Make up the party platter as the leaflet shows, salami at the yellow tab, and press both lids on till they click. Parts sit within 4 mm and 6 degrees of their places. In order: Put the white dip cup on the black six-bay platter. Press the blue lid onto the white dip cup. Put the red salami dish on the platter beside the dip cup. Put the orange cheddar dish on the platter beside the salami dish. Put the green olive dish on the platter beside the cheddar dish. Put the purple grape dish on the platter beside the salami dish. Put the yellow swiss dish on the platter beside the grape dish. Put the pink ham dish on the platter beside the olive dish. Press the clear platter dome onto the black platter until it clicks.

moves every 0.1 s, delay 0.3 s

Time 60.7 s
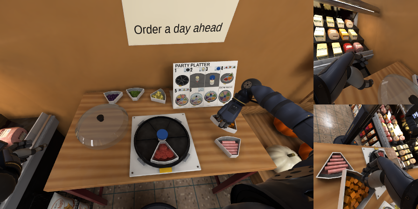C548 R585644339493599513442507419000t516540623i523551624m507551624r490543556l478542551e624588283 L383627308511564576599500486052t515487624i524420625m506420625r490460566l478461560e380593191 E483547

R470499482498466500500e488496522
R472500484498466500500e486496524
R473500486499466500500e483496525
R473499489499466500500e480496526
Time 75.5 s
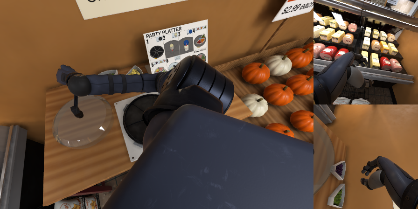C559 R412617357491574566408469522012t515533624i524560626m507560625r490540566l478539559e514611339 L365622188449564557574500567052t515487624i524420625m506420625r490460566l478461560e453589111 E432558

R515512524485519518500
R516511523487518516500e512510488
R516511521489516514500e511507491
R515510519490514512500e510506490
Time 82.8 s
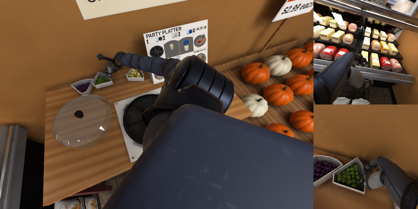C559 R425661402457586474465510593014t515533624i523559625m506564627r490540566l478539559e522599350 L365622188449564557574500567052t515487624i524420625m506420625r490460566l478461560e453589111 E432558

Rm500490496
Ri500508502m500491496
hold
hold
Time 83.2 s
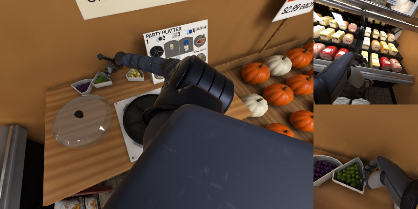C559 R425661402457586474465510593012t516533625i524560625m506561626r490540566l478539559e522599350 L365622188449564557574500567052t515487624i524420625m506420625r490460566l478461560e453589111 E432558

R500499500
R501497501t498500500
R501495502m500494497
R501492502
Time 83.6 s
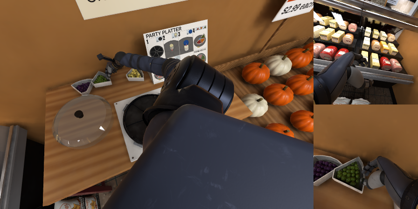C559 R425661402457587474465510593012t516533625i524560626m506560625r490540566l478539559e522599350 L365622188449564557574500567052t515487624i524420625m506420625r490460566l478461560e453589111 E432558

R501489501m500498499
R500486500500501500500i500497499m500504502
R499487500500505500500t501500500i500494499m500506503
R499490500500510500500i500494499m500506503
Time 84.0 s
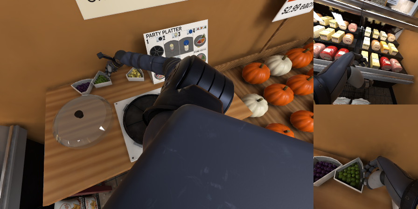C559 R426658402457586474465511593012t514533625i524567627m506554622r490540566l478539559e523598351 L365622188449564557574500567052t515487624i524420625m506420625r490460566l478461560e453589111 E432558

R498494499500518500500m500503501
R497498499500525500500
R496498500501529501500
R496498500501532500500
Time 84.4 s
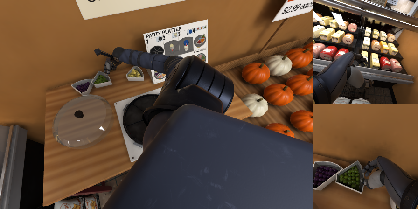C559 R425653403454587479476511596012t515533625i524561626m506560625r490540566l478539559e524599350 L365622188449564557574500567052t515487624i524420625m506420625r490460566l478461560e453589111 E432558

R495498500501533500500
R494498500501533500500e466511486
R495499500501531499500
R495499500500527499500
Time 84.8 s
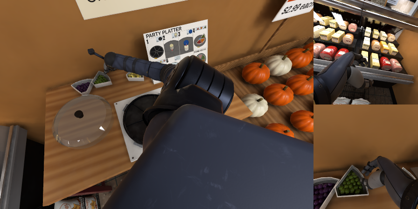C559 R424652404449586502521510597012t515533625i524561626m506560625r490540566l478539559e515607344 L365622188449564557574500567052t515487624i524420625m506420625r490460566l478461560e453589111 E432558

R496499499500519500500
R498499499500512500500
R500500500
hold
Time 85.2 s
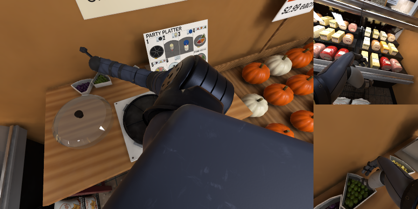C559 R422652405455586523560510580012t515533625i524561626m506560625r490540566l478539559e502608339 L365622188449564557574500567052t515487624i524420625m506420625r490460566l478461560e453589111 E432558

hold
hold
hold
hold
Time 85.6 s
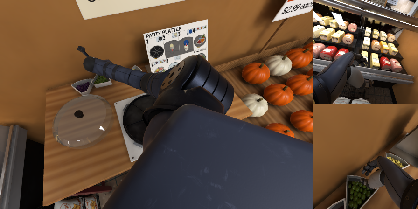C559 R422652404457586527565509575012t515533625i524561626m506560625r490540566l478539559e499608338 L365622188449564557574500567052t515487624i524420625m506420625r490460566l478461560e453589111 E432558

R500503501501501500500
R501508501501502500500
R501513502500502500500
R502517503500502499500
R501515502501502499500
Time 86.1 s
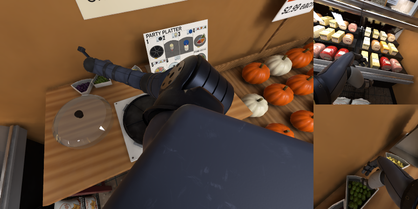C559 R422653405457586528566509574012t515533625i524561626m506560625r490540566l478539559e499608338 L365622188449564557574500567052t515487624i524420625m506420625r490460566l478461560e453589111 E432558

R501510501501502500500
R502507501
R502506502
R501505502
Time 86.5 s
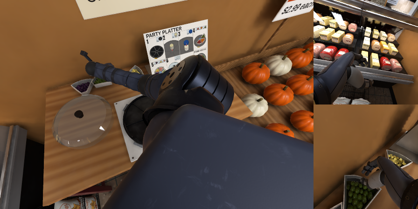C559 R423659406459586530569508572012t515533625i524561626m506560625r490540566l478539559e497609336 L365622188449564557574500567052t515487624i524420625m506420625r490460566l478461560e453589111 E432558

R501503501
R501503501
R501503501t500505500i500494500m500496501
R499502499t500501500m500495501
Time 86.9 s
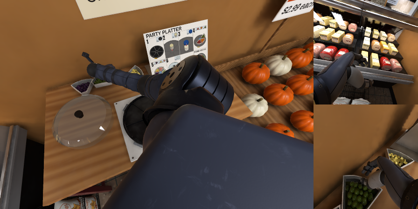C559 R423661407459586530569508572012t515533625i524561626m506560625r490540566l478539559e496609336 L365622188449564557574500567052t515487624i524420625m506420625r490460566l478461560e453589111 E432558

R497502497i500493500m500495500
R497501497i500494499m500493499
Rt500505498i499497498m500497498
Rt501517494i498493496m499494496r500500498l500500498
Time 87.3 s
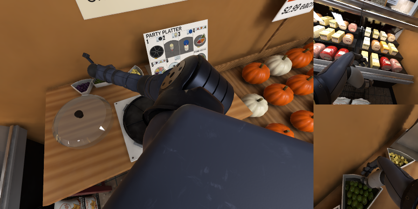C559 R423662406459586530569508572004t516536624i524555626m506556626r490540566l478539559e496609336 L365622188449564557574500567052t515487624i524420625m506420625r490460566l478461560e453589111 E432558

Rt502528487i497489494m499490493r500500497l501500497
Rt503526489i497488495m499489494
Rt502522491i497489495m499490495r500500497l501501497
R501499500r500500497
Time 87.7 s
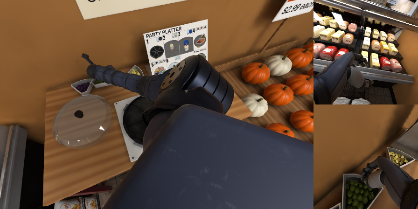C559 R422663406459586530569508572000t516540623i523552624m506552624r490540564l479539558e495609335 L365622188449564557574500567052t515487624i524420625m506420625r490460566l478461560e453589111 E432558

R503498498l500500498
R505496496r500500497l500500498
R508493494
R509490493r500501497l500501498
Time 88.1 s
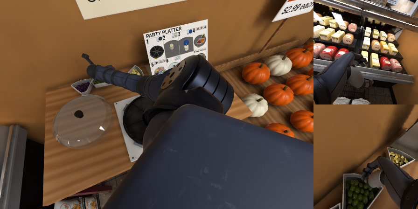C559 R423662406459586530569508572000t515540623i522552625m506552624r490540561l479540555e496610336 L365622188449564557574500567052t515487624i524420625m506420625r490460566l478461560e453589111 E432558

R509484493t503524489i498488495m500489494l500501498
R508477494t504527487i498487494m499488493e514498507
R510469494t504530484i497485493m498486492r500501499l500501499e516496510
R515463494t505532483m499485491
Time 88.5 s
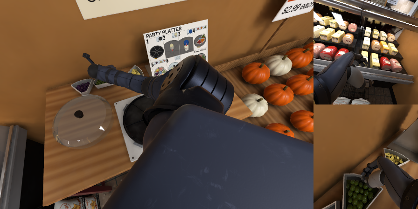C559 R426658403459586530569508572000t515540623i523551624m507552624r490541557l478541552e502611336 L365622188449564557574500567052t515487624i524420625m506420625r490460566l478461560e453589111 E432558

R527466488500499500500r500501499
R539473483500498499500i497485492r499501499
R548485479e551499503
R551494477500499499500e556497500
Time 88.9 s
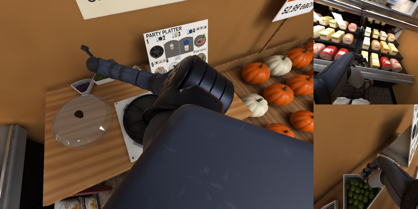C559 R434643399459586530568507573000t515540623i522551625m505552624r490542556l478542551e512610340 L365622188449564557574500567052t515487624i524420625m506420625r490460566l478461560e453589111 E432558

R552499477501498499500e558495496
R553500477e558492493
R553500476501499499500i499483491m501487492r500501500e557488490
R553500476501498499500e556485487
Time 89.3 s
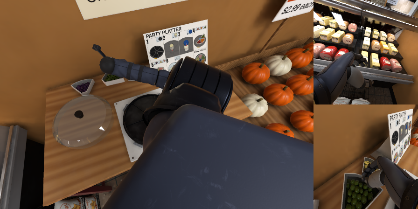C559 R455640389459586530567506574000t514540623i520552624m504551624r490542556l478542551e536609339 L365622188449564557574500567052t515487624i524420625m506420625r490460566l478461560e453589111 E432558

R553500477e556483482
R553500477500499499500t505532483i497485493e554481477
R553500476501499499500e552478471
R553501476501499499500e551476465
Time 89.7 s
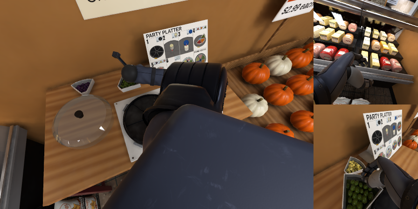C559 R479639378459586530565504576000t515540623i523551624m504552624r490543556l478542551e561603333 L365622188449564557574500567052t515487624i524420625m506420625r490460566l478461560e453589111 E432558

R552503477501498499500t505531483i500482491e548478453
R551507477e541489433
R548511478501499499500e530497420
R542512480501499499500i496485493e519498421
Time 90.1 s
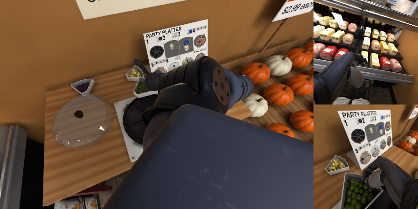C559 R502640368460586530563502578000t514540623i519552625m504551623r490543556l478542551e584593317 L365622188449564557574500567052t515487624i524420625m506420625r490460566l478461560e453589111 E432558

R530507486e508498440
R518502492t504532482i495488493e502499462
R508501497e500500481
R502501500500500500500
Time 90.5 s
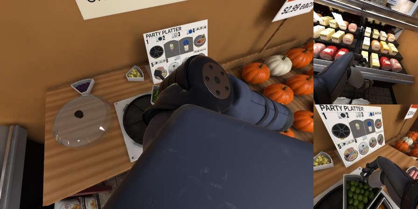C559 R520644360460587530562501579000t515540623i527549624m504552624r490543556l478542551e593592286 L365622188449564557574500567052t515487624i524420625m506420625r490460566l478461560e453589112 E432558

hold
hold
hold
hold
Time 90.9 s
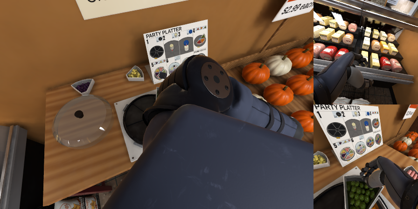C559 R522645359460587531561500579000t514540623i527549623m504553624r490543556l478542551e593592280 L365622188449564557574500567052t515487624i524420625m506420625r490460566l478461560e453589111 E432558

Rt506532483i493488494m501485492
R500501500
hold
R500500499i492487493m501485491
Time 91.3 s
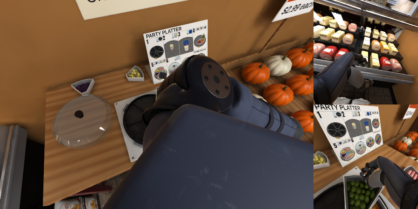C559 R522645359460587531562500579000t514540623i527549623m504553624r490543556l478542551e593592280 L365622188449564557574500567052t515487624i524420625m506420625r490460566l478461560e453589111 E432558

hold
hold
R499501501500502502500e496507495
R498504501500505503500t507533482i492486493m498486492e490515489
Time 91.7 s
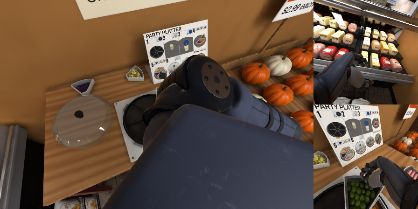C559 R522645359460587531562500579000t514540623i527548623m506553624r490543556l478542551e593592280 L365622188449564557574500567052t515487624i524420625m506420625r490460566l478461560e453589111 E432558

R498511499501504501500
R497517496504502498500
R495518493505501497500m500485491
R494515492503500498500e490512490
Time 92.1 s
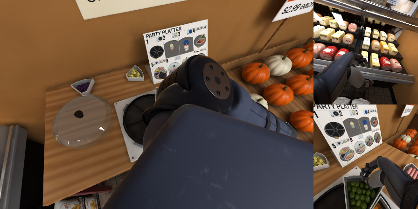C559 R521648359460585533565501576000t514540623i526549624m505553624r490543556l478542551e589597277 L365622188449564557574500567052t515487624i524420625m506420625r490460566l478461560e453589111 E432558

R495509493502500499500e496505498
R496503494500500500500e500500504
R498503497498500501500t509533482i494484491e503497506
R501505501496500503500
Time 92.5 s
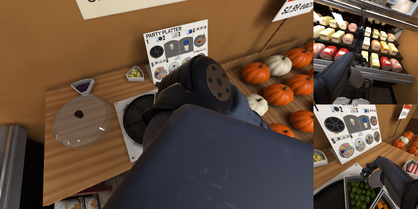C559 R519654356463585538566494575000t514540623i525549624m505553624r490543556l478542551e585602272 L365622188449564557574500567052t515487624i524420625m506420625r490460566l478461560e453589111 E432558

R503505503495500504500
R503505504495500503500
R503506503495500503500i497484492
R502505502495500504500
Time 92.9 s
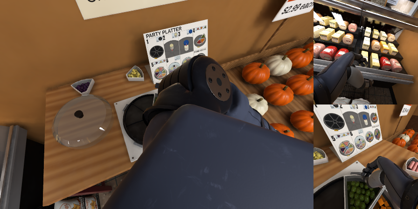C559 R519656356460585534566500575000t514540623i522550624m505552624r490543556l478542551e587600275 L365622188449564557574500567052t515487624i524420625m506420625r490460566l478461560e453589111 E432558

R501505501495500504500
R500504500496500503500
R500502500
hold
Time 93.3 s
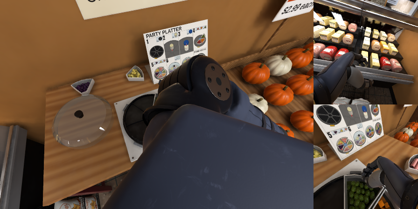C559 R519658357456585528565510575000t514540623i522551624m505552624r490543556l478542551e588599277 L365622188449564557574500567052t515487624i524420625m506420625r490460566l478461560e453589111 E432558

hold
Rt506525488i498488494m500489494
R500499500t502509497i499496498m500496498
Rt500499500i500501500m500501500
Rt500498500i500502500m500502500
Rt500498500i500502500m500502500
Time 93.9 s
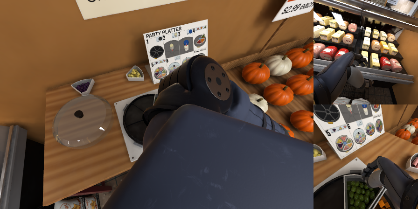C559 R519659357455585527565511575000t514540623i522551624m505552624r490543556l478542551e588598278 L365622188449564557574500567052t515487624i524420625m506420625r490460566l478461560e453589111 E432558

hold
hold
R500495500i500502500r500499501l500499501
R500487500t501499500i501503500m501502500r500498504l500500503
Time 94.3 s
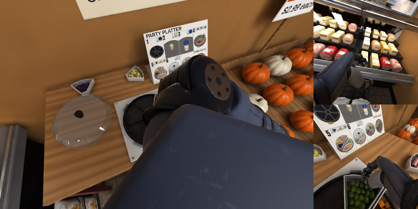C559 R519659357455585527565511575002t514537624i522553624m505555624r490543556l478542551e588598278 L365622188449564557574500567052t515487624i524420625m506420625r490460566l478461560e453589111 E432558

R500473502t501499501i502503501m501502501r500499503l501498505e503496498
R500459505t501497501i502505501m501505501r500499507l500499503e503495500
R500451513t500497501l501498504e498503503
R499448522e487519507
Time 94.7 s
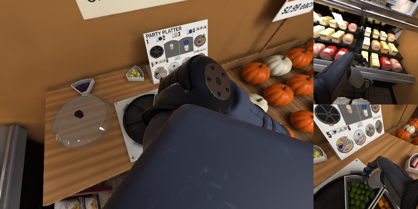C559 R519654357455585527565512575004t514536624i522556624m505556624r490541559l478541553e589597278 L365622188449564557574500567052t515487624i524420625m506420625r490460566l478461560e453589111 E432558

R498451530r500500502l501499503e483524521
R498455536r500500502
R499460537
R499465534l500500501
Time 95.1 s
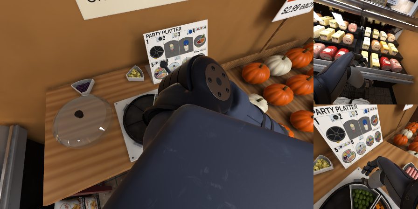C559 R519633364455585527565512575011t515534625i524560625m506560625r490540565l479539558e585603283 L365622188449564557574500567052t515487624i524420625m506420625r490460566l478461560e453589112 E432558

R500474525
R500483515
R500491507
hold
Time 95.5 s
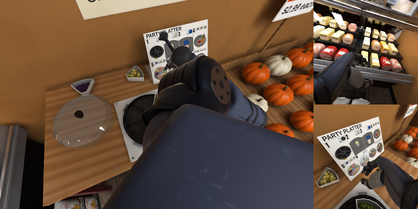C559 R519616379454585526565512575012t515533625i524560625m506561625r490540566l479539559e583602301 L365622188449564557574500567052t515487624i524420625m506420625r490460566l478461560e453589111 E432558

R500500500
hold
hold
R499501500
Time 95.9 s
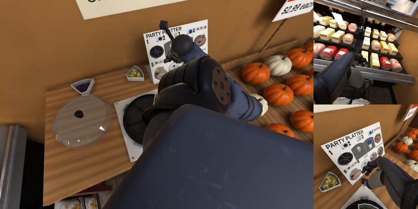C559 R519613382455585526565512575012t515533625i524560625m506561625r490540566l478539560e583602304 L365622188449564557574500567052t515487624i524420625m506420625r490460566l478461560e453589111 E432558

R495503501500499500500
R489507503500497501500
R483513504499496501500e491508505
R476517504499495501500e486513507
R469519504500493501500e482515508
